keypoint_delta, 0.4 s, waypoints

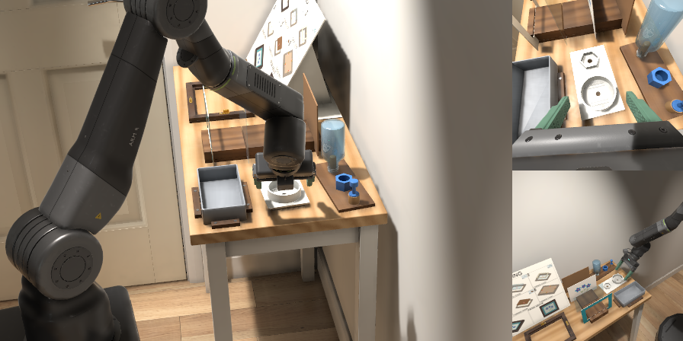R 12 929 1511, -1 77 64, 100 0 2, 94. Base. Camera 989, -3 51 86, 100 5 0

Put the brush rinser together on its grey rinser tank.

R500519516500501500500500499 B500500500
